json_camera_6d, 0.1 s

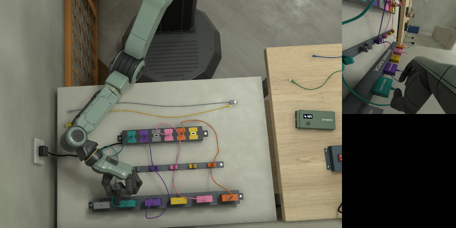R -156 278 1267, 13 95 29, 99 -11 -9, 11, tips 23 35 129, 23 77 130, 8 53 89, -14 48 80. Base. Camera 2269, 0 -20 -98
{"arm": {"position": [-0.156, 0.278, 1.267], "rotation": [0.055, -0.300, 0.952, 0.990, -0.106, -0.091], "gripper": 0.011, "thumb": [0.023, 0.035, 0.129], "index": [0.023, 0.077, 0.130], "middle": [0.008, 0.053, 0.089], "ring": [-0.014, 0.048, 0.080]}, "base": [0.000, 0.000, 0.000]}

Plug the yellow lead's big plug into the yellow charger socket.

{"arm": {"position": [-0.158, 0.272, 1.266], "rotation": [0.020, -0.348, 0.937, 0.994, -0.090, -0.055], "gripper": 0.010, "thumb": [0.023, 0.035, 0.129], "index": [0.023, 0.076, 0.130], "middle": [0.008, 0.053, 0.090], "ring": [-0.014, 0.049, 0.079]}, "base": [0.000, 0.000, 0.000]}
